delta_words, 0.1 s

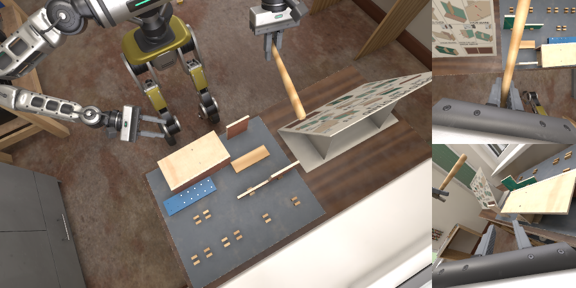R -217 652 299, 95 29 -8, -23 54 -81, 36. L 123 491 437, 7 95 -31, -97 0 -23, 12. Base. Camera 806, -6 94 34, 100 6 0

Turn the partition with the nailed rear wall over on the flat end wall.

R right 16 down 7 near 6 tipaway 13 cw 9 tipright 3 L up 1 close 12 B500500500
